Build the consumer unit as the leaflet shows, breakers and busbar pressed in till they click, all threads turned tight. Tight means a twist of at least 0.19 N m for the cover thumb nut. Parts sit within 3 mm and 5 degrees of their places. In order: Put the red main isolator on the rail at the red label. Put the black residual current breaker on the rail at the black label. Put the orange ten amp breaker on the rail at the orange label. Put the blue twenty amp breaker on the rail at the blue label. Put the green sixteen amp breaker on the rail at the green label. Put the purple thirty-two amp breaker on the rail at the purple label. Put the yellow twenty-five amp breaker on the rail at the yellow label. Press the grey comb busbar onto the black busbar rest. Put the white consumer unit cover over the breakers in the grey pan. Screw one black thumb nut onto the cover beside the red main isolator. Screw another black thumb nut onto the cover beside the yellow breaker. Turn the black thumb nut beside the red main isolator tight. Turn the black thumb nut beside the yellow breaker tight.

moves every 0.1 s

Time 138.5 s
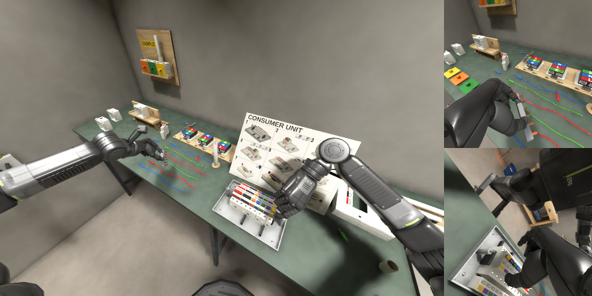C541 R547612309465591520449499414043t515507624i515586626m506544574r490540566l478539560e615591262 L431612368548586516534499406017t515477624i516434626m507455565r490458558l478459552e372564270 E510539

B474454530
B471447534
B469443537
B468440539
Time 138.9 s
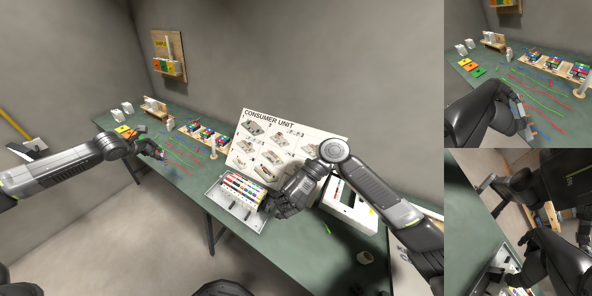C540 R546612309464591520449499414043t515507624i515586626m506544574r490540566l478539560e614591264 L430611368547587516534499406017t515477624i516434626m507455565r490458558l478459552e371565272 E510539

B468440540
B469442539
B470444537
B472448534
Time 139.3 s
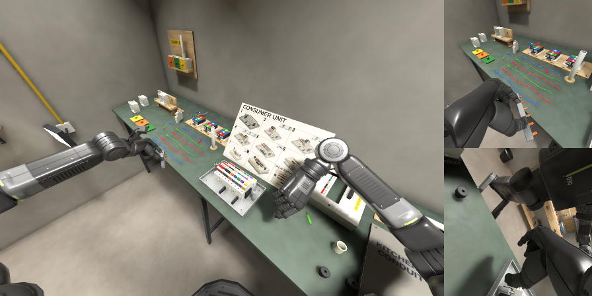C540 R546612310464591520449499414043t515507624i515586626m506544574r490540566l478539560e615591264 L430611369547587517534499406017t515477624i516434626m507455565r490458558l478459552e372565269 E510539

B476455529
B480464524
B485474518
B490484512
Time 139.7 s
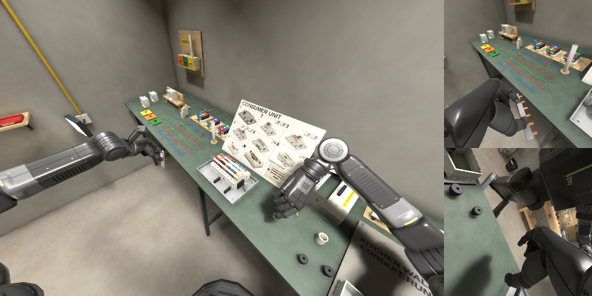C540 R545612310464591521449499414043t515507624i515586626m506544574r490540566l478539560e611591265 L429611369547587517534500406017t515477624i516434626m507455565r490458558l478459552e369565273 E510539

hold
hold
hold
hold
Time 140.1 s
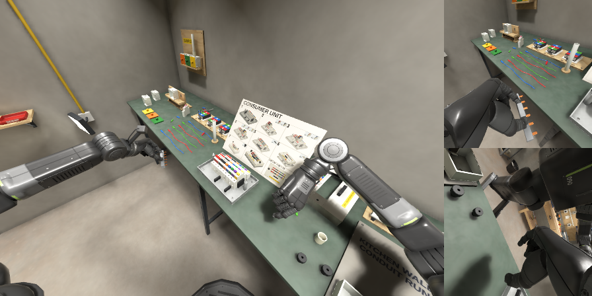C540 R546612310464591520449499414043t515507624i515586626m506544574r490540566l478539560e613591264 L430611368547587516534499406017t515477624i516434626m507455565r490458558l478459552e371565272 E510539

hold
hold
hold
hold
